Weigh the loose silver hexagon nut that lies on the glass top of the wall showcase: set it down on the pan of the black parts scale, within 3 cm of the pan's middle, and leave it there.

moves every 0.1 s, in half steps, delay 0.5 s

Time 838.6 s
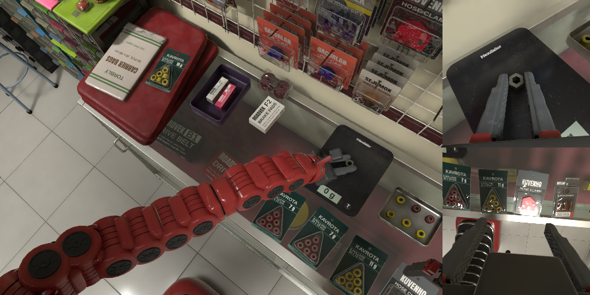C568 R571676248500600500579500438080e541614209 L558729324574563526534500406022e464677283

L497498499
hold
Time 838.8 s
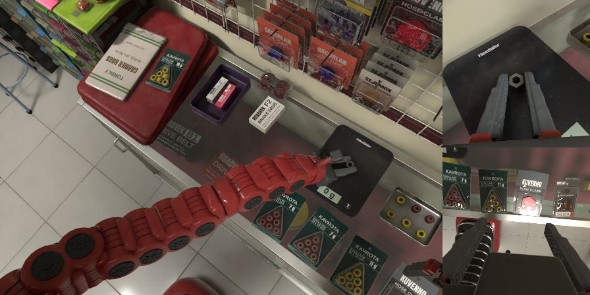C568 R571676247500600500579500438080e541614209 L558730324574562526534500406022e464678283

L497498499500500500525
hold
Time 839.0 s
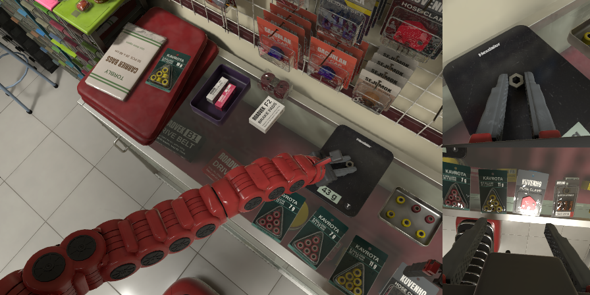C568 R571676247500600500579500438080e541614209 L558730324574562527534500406022e464678282

hold
hold
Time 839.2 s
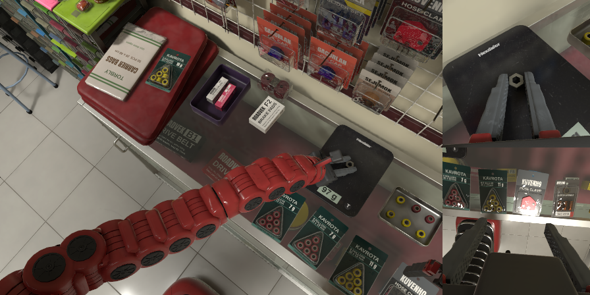C568 R571676247500600500579500438080e541614209 L559730324574562527534500406022e464678282

hold
hold
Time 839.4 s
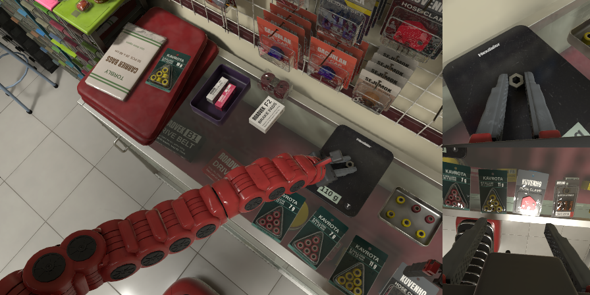C568 R571676247500600500579500438080e541613209 L559730324574562527534500406022e464678282

L496492495
L491482493
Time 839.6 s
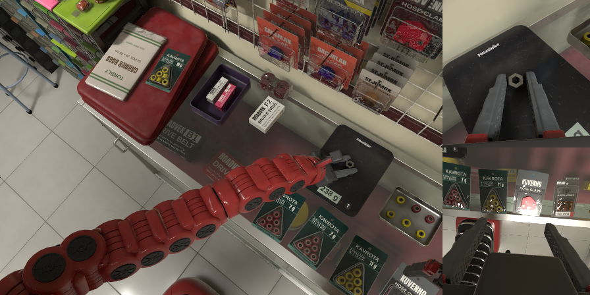C568 R571676247500600500579500438080e541613209 L559730324574562527534500406042e464678282

L481470491
L467458488
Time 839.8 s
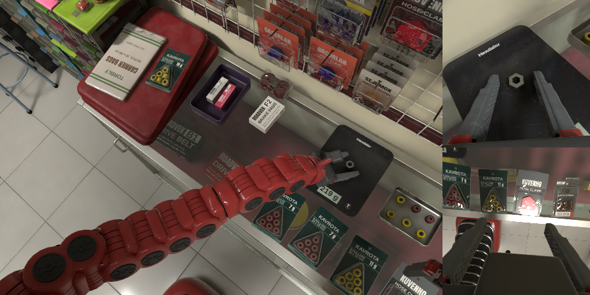C568 R571676248500600500579500438080e541613209 L559730324574562527534500406047e464678282

L451450482
L437442479
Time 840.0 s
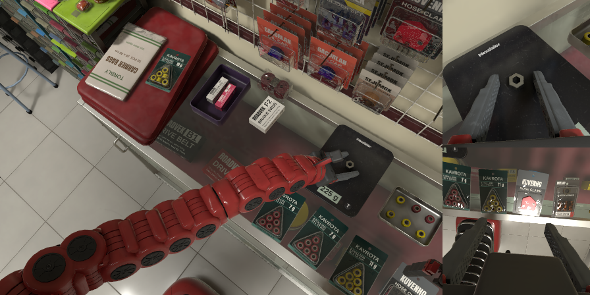C568 R571676248500600500579500438080e541613209 L558730324574562527534500406047e464678282

L428446474
L425452473
